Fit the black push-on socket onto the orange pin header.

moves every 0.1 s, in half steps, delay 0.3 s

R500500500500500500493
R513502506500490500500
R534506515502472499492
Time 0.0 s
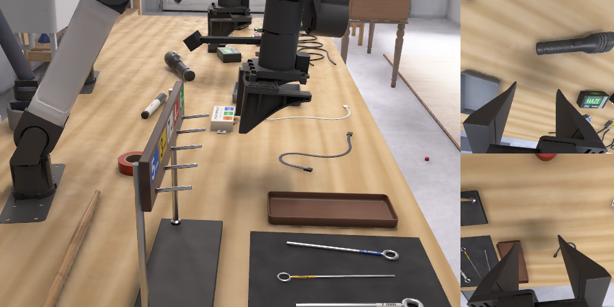C524 R505587460497600501488499599075 L488589607498600499489501599075

R555510523502448496500
R568514529503422494493
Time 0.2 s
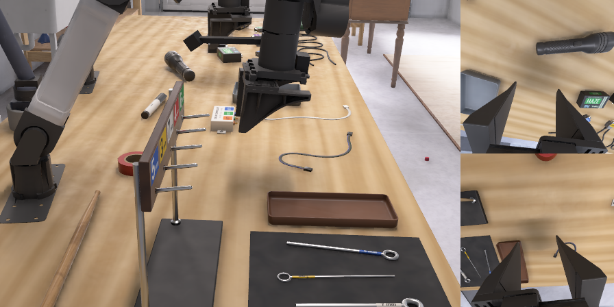C524 R505587461497600501487499599068 L488589607498600499489501599075

R567516530504404491500
R558518528507398491493
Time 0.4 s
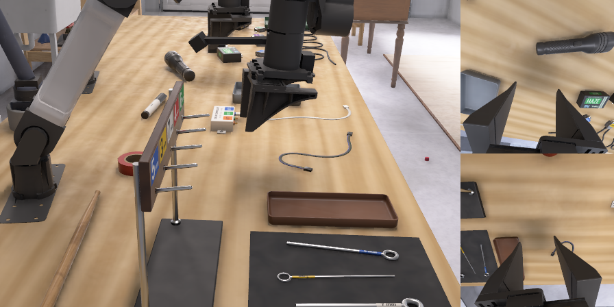C524 R510587462499600501473499596060 L488589607498600499489501599075

R550520526508396493500
R548522523509396495493
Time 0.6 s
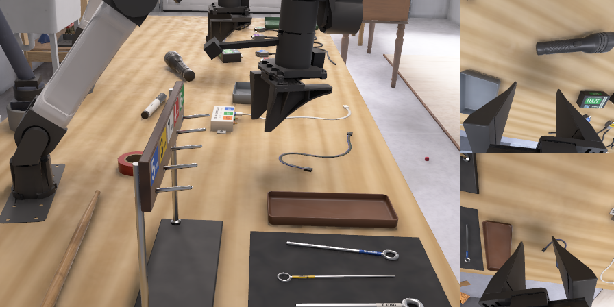C524 R517588465502600502446499584053 L488589607498600499489501599075

R545526522510396497500
R541530522509396499492
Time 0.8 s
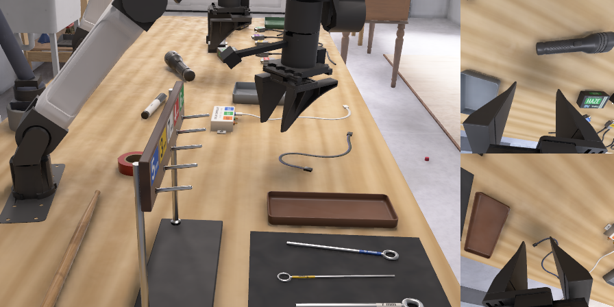C524 R520589466503600504427499568046 L488589607498600499489501599075

R541534518510398501500
R541538511512400500496
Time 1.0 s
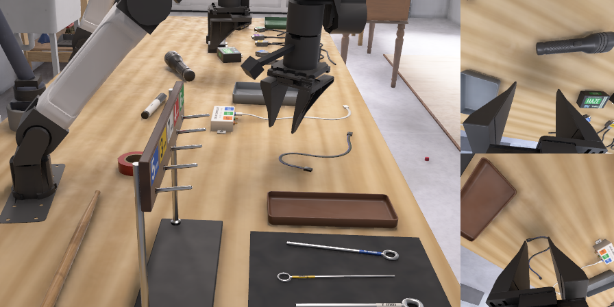C524 R525592468502600508405499532039 L488589607498600499489501599075

R540542509513408502500
R536546509511420503500
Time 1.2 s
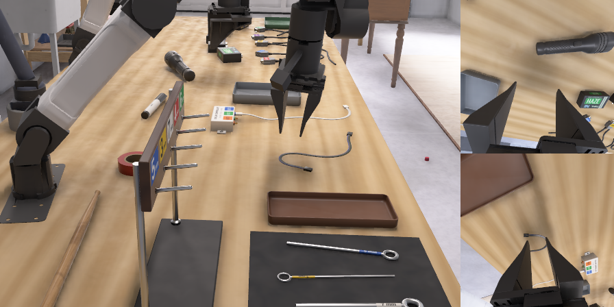C524 R529594469499599511400499500031 L488589607498600499489501599075

R528550504508442505500
R516556500503466505500
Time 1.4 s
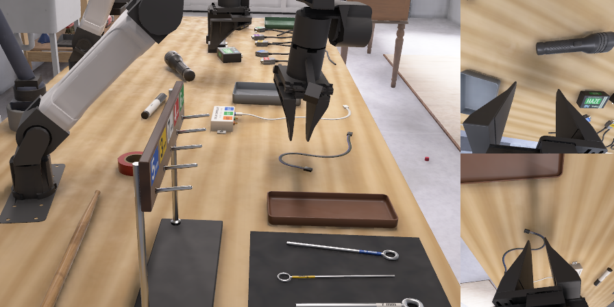C524 R532598470495599514405500469027 L488589607498600499489501599075

R505546497
R501528497501496502500
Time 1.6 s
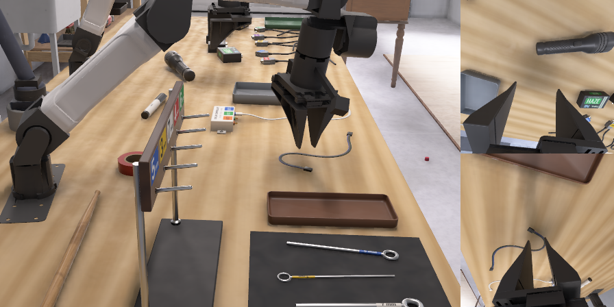C524 R536602471492599515414500449027 L488589607498600499489501599075

hold
hold
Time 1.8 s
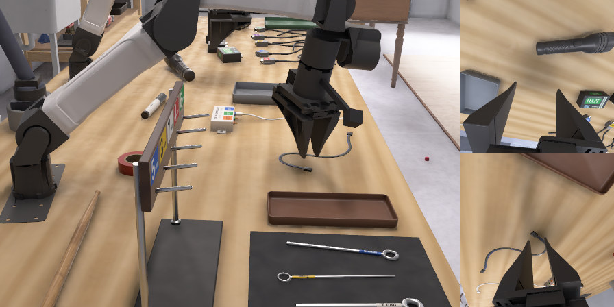C524 R537605471490598514417500444027 L488589607498600499489501599075

hold
R499506498503498501500
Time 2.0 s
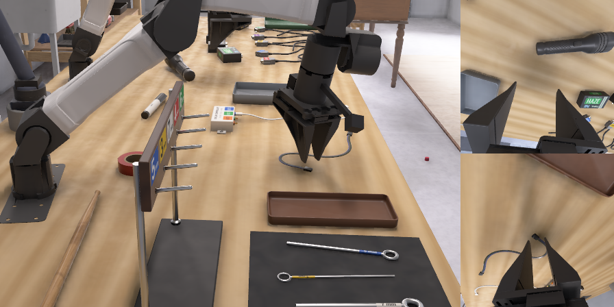C524 R537607471490598514417500444027 L488589607498600499489501599075

R496512514508492493500
R492518530513486487500
R491520524512488488500
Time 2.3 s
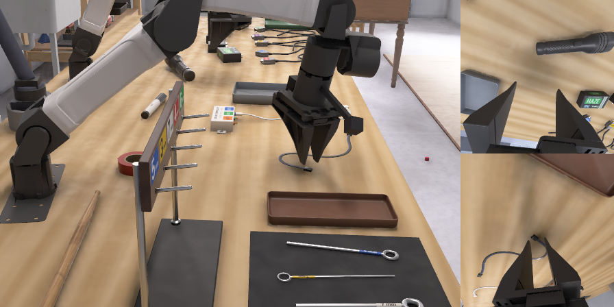C524 R536607471490598514417500444027 L488589607498600499489501599075

R497516515508494493500
R495520512
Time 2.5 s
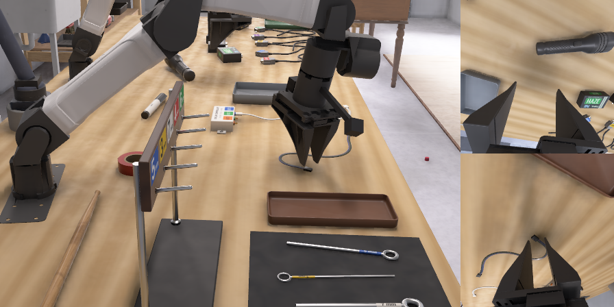C524 R536610473490598516419502442027 L488589607498600499489501599075

R493526511
R493528511
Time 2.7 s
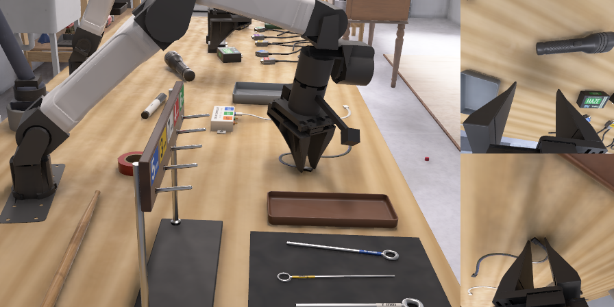C524 R536611474493598519420506440027 L488589607498600499489501599075

R493528511
hold
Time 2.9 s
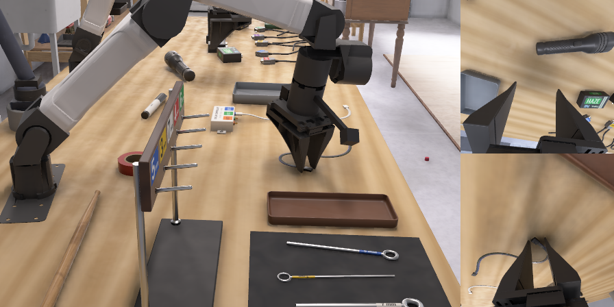C524 R536611474494598519420507440027 L488589607498600499489501599075

hold
hold
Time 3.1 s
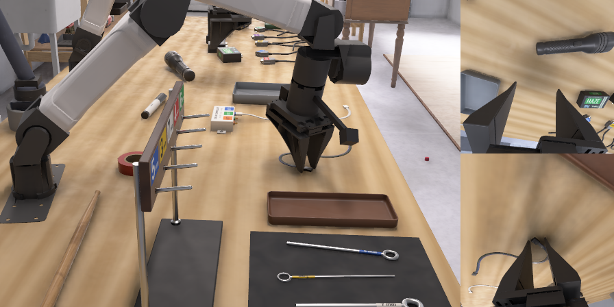C524 R536611474495598519421507440027 L488589607498600499489501599075

R493530511503496505486
R493530511503496505473
hold
R495528512
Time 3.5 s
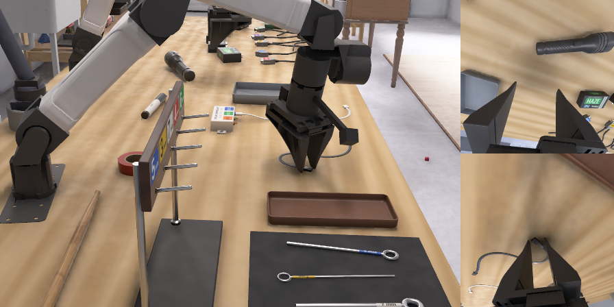C524 R536611474495598519421508440027 L488589607498600499489501599075

hold
hold
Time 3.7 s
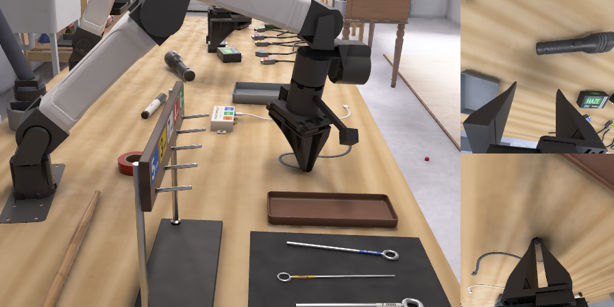C524 R535612474494598519421507439009 L488589607498600499489501599075

hold
hold
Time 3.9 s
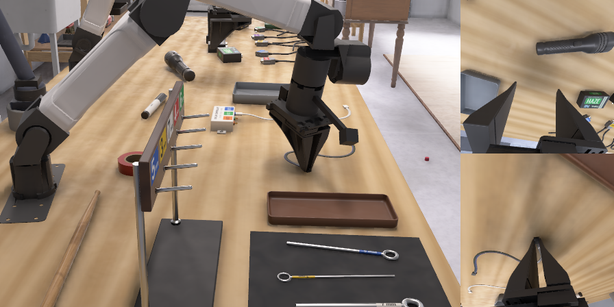C524 R535611474494598519421507439009 L488589607498600499489501599075

hold
R495488526503512501500
R493452544503530498500
R488440567505560497500
R489442583507586496500
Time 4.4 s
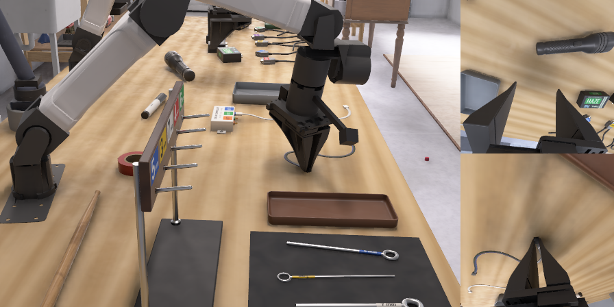C524 R535611475495598519419507441009 L488589607498600499489501599075

R483454586507602496500
R480464581508606498500
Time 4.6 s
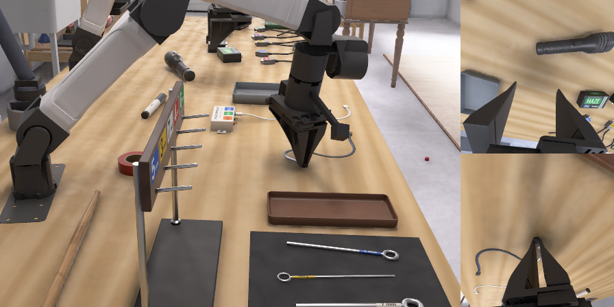C524 R533609480496598519410505456009 L488589607498600499489501599075

R480472572510606497500
R481474569510606494500
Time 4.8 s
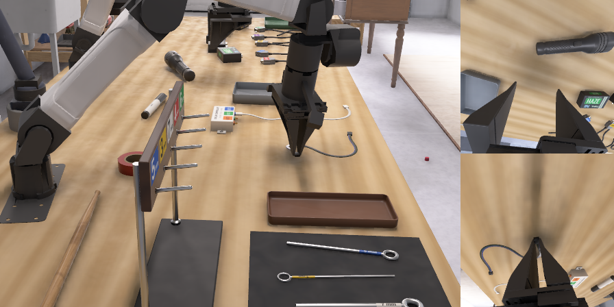C524 R531607485499598520402504479009 L488589607498600499489501599075

R479480570510608494500
R474488571510608497500
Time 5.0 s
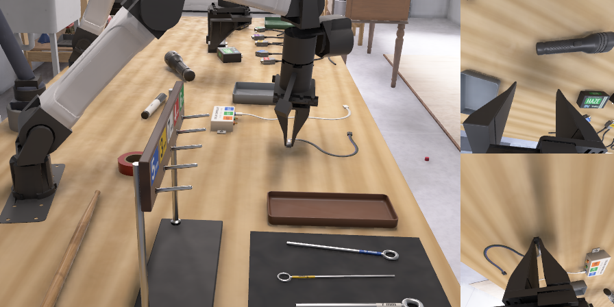C524 R528606494507598521403503522009 L488589607498600499489501599075

R470498571510608497500
R467502570509606495500
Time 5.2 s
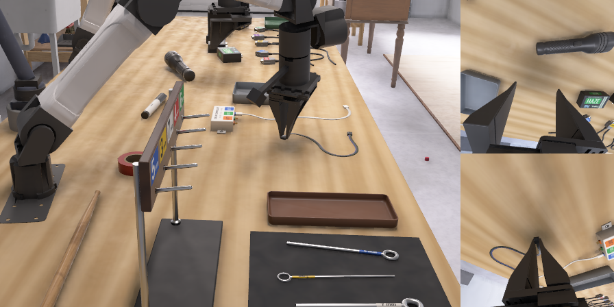C524 R527604500516597519417503555009 L488589607498600499489501599075

R466510569507594496500
R466514564504580495500
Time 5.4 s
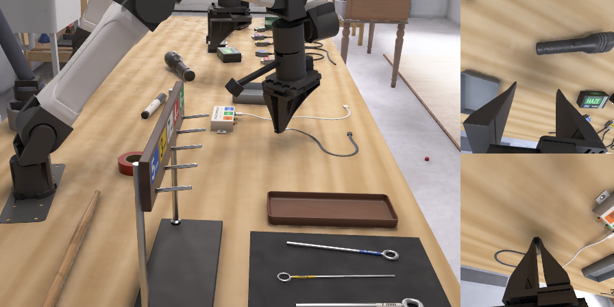C524 R524605507522596515441501581009 L488589607498600499489501599075

R469506553504556495500
R470500541503534494500
